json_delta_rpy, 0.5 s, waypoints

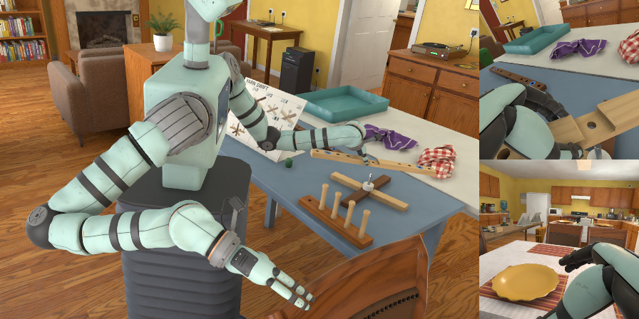R 274 -473 1111, 71 23 -66, 52 -81 28, 81, tips 13 -10 103, 18 89 104, 3 90 105. L 570 385 947, 50 7 -86, 11 -99 -2, 30, tips 13 -15 104, 20 -58 106, 6 -58 105. Base. Camera 220 -968 1606, -8 88 -47, 99 12 5

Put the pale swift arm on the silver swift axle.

{"right": {"position": {"x": -1.4, "y": 0.9, "z": 0.7}, "rotation": {"roll": 0.0, "pitch": -0.1, "yaw": 0.0}}, "left": {"position": {"x": 4.9, "y": -2.9, "z": -24.2}, "rotation": {"roll": -0.5, "pitch": -0.5, "yaw": 1.4}, "grip": 0.18, "thumb": {"thumb_x": 2.1, "thumb_y": -22.6, "thumb_z": -6.0}, "index": {"index_x": -1.3, "index_y": 10.9, "index_z": -3.0}, "middle": {"middle_x": -0.9, "middle_y": 11.1, "middle_z": -4.1}}, "base": {"forward": 0.4, "left": -0.5, "turn_left": 0.0}}
